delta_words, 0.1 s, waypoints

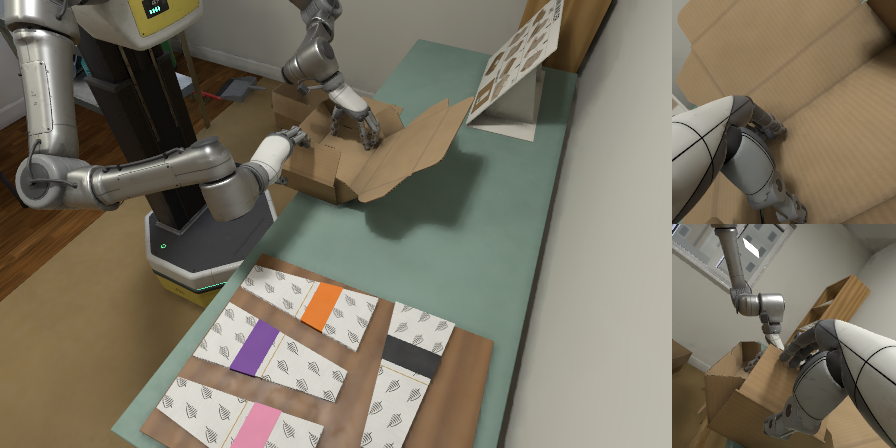R -105 605 700, 30 77 57, 36 -64 68, 75, tips 11 6 134, 25 96 136, 6 97 136, -11 97 131. L 44 708 912, 1 100 -1, -89 1 46, 94, tips 10 5 134, 24 -104 137, 6 -107 134, -11 -110 131. Base. Camera 1525, 0 76 65, 100 0 0

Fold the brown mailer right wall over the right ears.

R right 1 down 1 tipaway 0 close 1t500501500i500500500r500500500 L left 2 down 9 away 2 tipleft 1 open 2t500498501i501495499m501499501r500500500 B500500499
